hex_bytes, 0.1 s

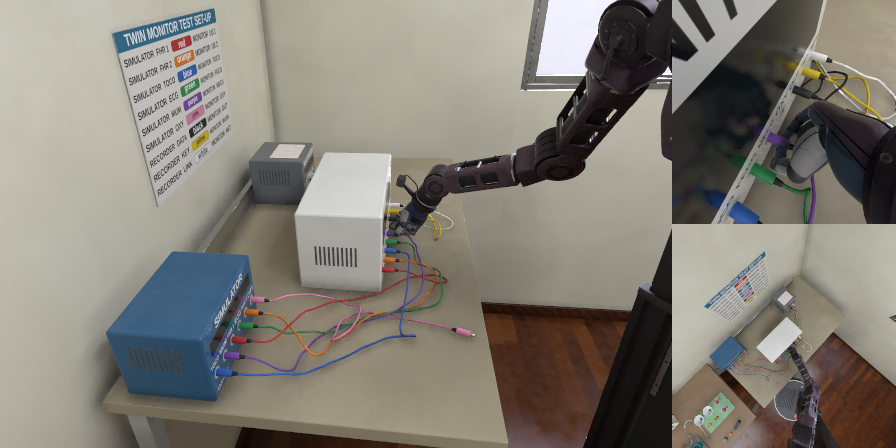R 124 625 1017, -55 77 -33, 7 43 90, 2, tips 15 29 90, 15 49 92, 6 38 53, -8 36 47, -18 35 42. Base. Camera 666, -2 49 87, 100 4 0

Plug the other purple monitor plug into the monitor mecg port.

8077F07DC800800800EB28007E18037FE81B803800800800800800800800800800800800800
